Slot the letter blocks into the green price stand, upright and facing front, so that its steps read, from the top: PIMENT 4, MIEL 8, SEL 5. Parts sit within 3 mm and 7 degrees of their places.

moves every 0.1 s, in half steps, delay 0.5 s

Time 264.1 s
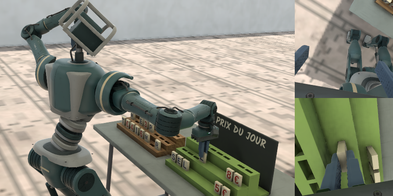C518 R570685638499600501414499449011e527625576 L421605762500600501576501435110e355584769

R502488501
R499472502
R496454505
R490438518
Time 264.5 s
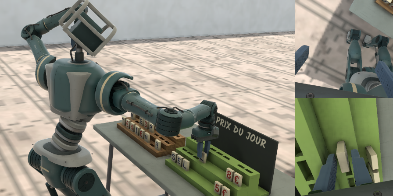C518 R569685638498600500414498449025e528625576 L421605762500600501576501435110e355584769

R481432536
R465450560
R453472580
R445492592
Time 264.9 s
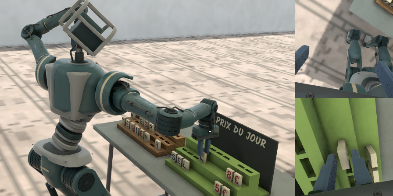C518 R569681638498600500414498449025e528625576 L421605762500600501576501435110e355584769

R444500596
R443504598
R444504596
R442504595502500501500e548472582
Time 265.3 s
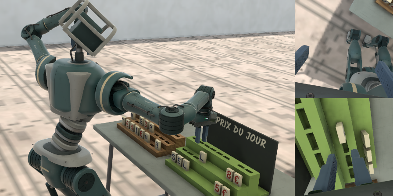C518 R564669647498600500414498448025e533622581 L421605762500600501576501435110e355584769

R441504597e547464592
R444502596e543470601
R444504594e536476603
R442506595
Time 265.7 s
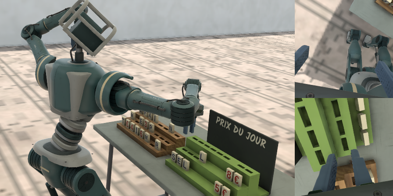C518 R552669667498600499414498448025e545618594 L421605762500600501576501435110e355584769

R442504595
R442504595
R444502596
R444504594
